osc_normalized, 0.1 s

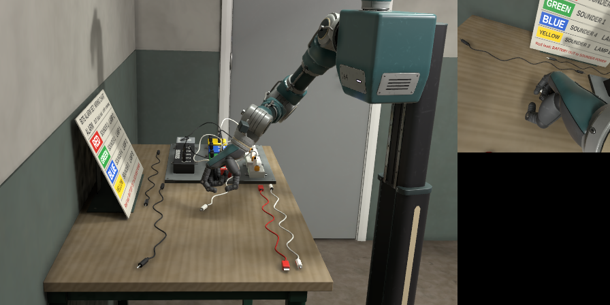R 417 -79 54, 1 37 -93, 89 -42 -15, 11, tips 18 29 106, 17 66 108, 6 44 74, -10 40 66, -22 39 59. Base. Camera 774 1261 591, -26 -92 -29, -97 26 3

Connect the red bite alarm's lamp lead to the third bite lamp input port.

[0.017, -0.035, 0.012, 0.025, -0.041, -0.045, 0.78, 0.000, 0.000, 0.000, 0.000, 0.000, 0.000, 0.000, 0.000, 0.000, 0.000, 0.000, 0.000, 0.000, 0.000, 0.000, 0.000, 0.000, 0.000]
